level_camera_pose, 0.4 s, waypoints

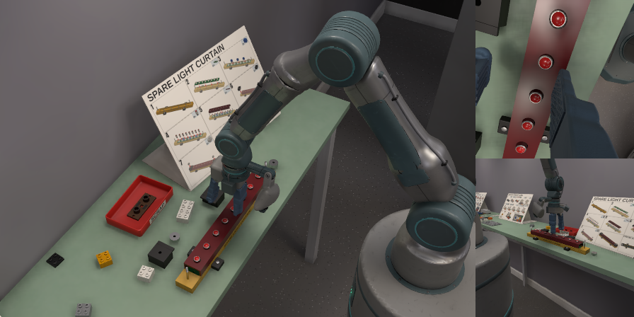R -7 1199 1005, 0 100 1, 87 0 -49, 60. Base. Camera 1276, 0 71 70, 100 0 0
R498800501500600501587500451060 B500500500

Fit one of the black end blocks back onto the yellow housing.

R490802519500600501587500451060 B501500500
